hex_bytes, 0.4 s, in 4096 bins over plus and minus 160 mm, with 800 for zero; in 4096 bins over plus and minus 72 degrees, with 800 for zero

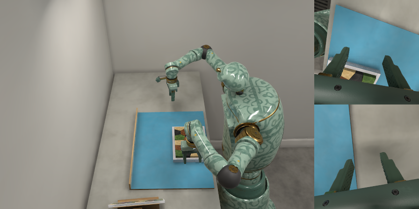R 45 1274 1693, 0 100 0, -19 0 98, 50. L 126 1228 1103, 0 100 0, -100 0 -8, 64. Base. Camera 1379, -2 62 78, 100 4 0

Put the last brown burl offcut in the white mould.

done
